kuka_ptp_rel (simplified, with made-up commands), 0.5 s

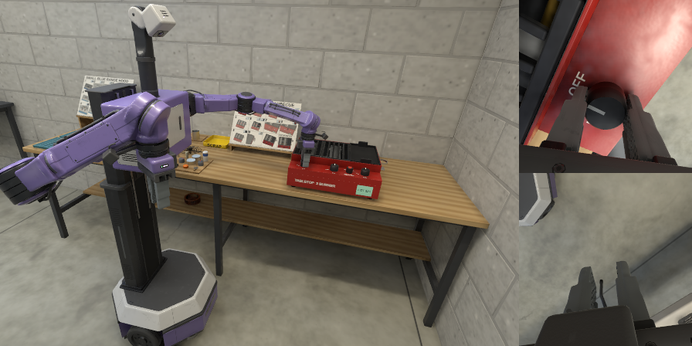R joints 124 101 85 119 -8 -162 39, 335 -459 315, 0 0 -100, 82 -58 0, 24. L joints 92 35 79 54 -52 -99 -115, 648 309 132, 0 0 -100, 27 -96 0, 38. Torso joints 694. Base. Camera 683 -988 682, -18 88 -43, 98 21 4

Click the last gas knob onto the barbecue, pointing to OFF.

R: PTP_REL {A1 0.17, A2 -0.03, A3 -0.29, A4 -0.04, A5 -0.28, A6 0.22, A7 -0.21}
L: PTP_REL {A1 -0.10, A2 -0.34, A3 -0.02, A4 -0.65, A5 0.33, A6 -0.17, A7 -0.26}
L: GRIP(48.0)
